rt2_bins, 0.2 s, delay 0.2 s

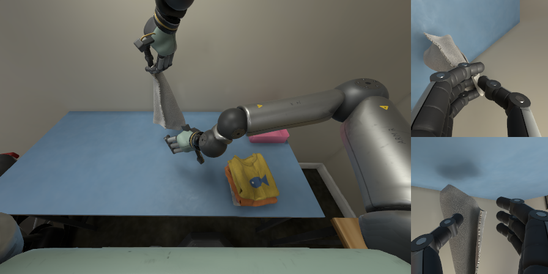R 502 112 176, 59 57 -57, -69 72 0, 50, tips 0 -34 145, 23 33 147, 0 34 146, -23 34 146. L 624 181 412, 32 54 -78, 39 68 62, 0, tips 0 6 143, 23 -3 144, 0 -12 148, -23 -5 144. Base. Head 0 49. Camera 133 0 601, 66 0 -75, 0 -100 0

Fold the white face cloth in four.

0 128 128 128 128 128 128 154 128 128 128 128 128 128 128 128 128 128 128 128 128 128 128 128 128 128 255 128 128 128 128 128 128 128 128 128 128 128 128 128 128 128 128 128
